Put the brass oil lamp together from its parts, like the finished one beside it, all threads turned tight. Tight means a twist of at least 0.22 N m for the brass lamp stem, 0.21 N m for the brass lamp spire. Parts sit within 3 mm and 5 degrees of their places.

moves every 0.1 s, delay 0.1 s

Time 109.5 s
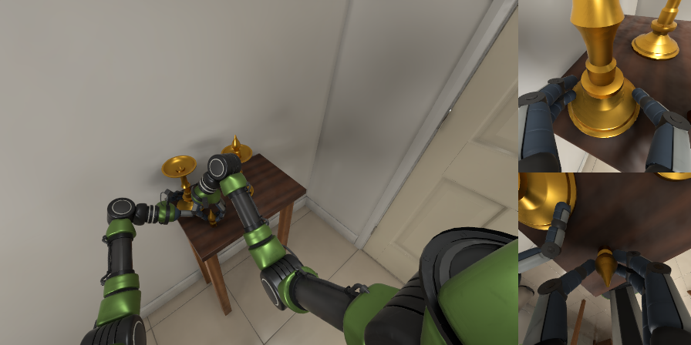C542 R460655366500600500599500514022t500480645i512519646m488519647e518643306 L434661387541546579585511449080t500549645i512454647m488451646e426643272

R500464498500504500500
R500448497500508499500
R496434496499514498500
R491429495499518498500
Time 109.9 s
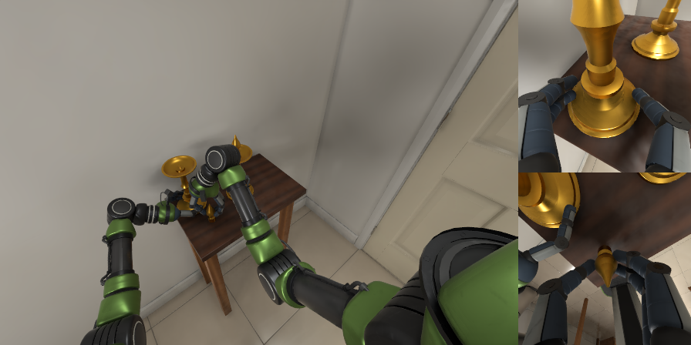C543 R460643364501600500600499509022t500480645i512519646m488519647e516639309 L434662386540546579586511450080t500549645i512454647m488451646e428644270

R483427496499518499500
R477429497499515499500
R470430500
R466433504500503500500
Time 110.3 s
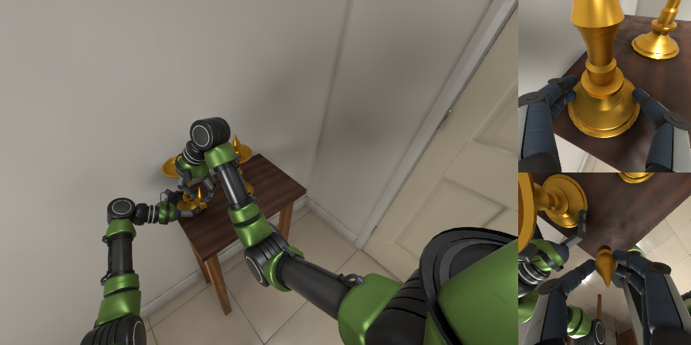C543 R454621363502600498600498492022t500480645i512519646m488519647e506628316 L434662386540546579586511450080t500549645i512454647m488451646e428644270

R463435510500496501500
R463439517500489501500
R465448528500479500500
R469458538500471500500
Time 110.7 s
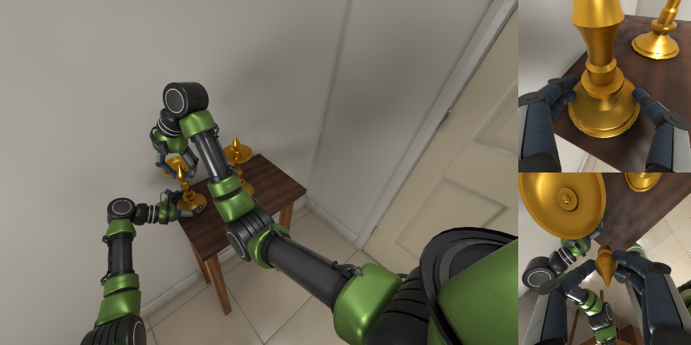C543 R442603368502600498600498500022t500480645i512519646m488519647e496610324 L434662386540546579586511450080t500549645i512454647m488451646e428644270

R476470544501465500500
R483481546501462501500
R490493542501461501500
R494504535500462502500
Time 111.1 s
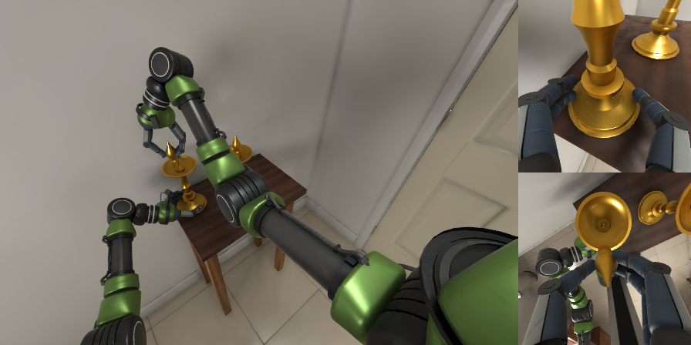C543 R435595381504600500593497537022t500480645i512519646m488519647e494587332 L434662386540546579586511450080t500549645i512454647m488451646e428644270

R498514524500471502500
R500520513
R501520505500492501500
R501517501
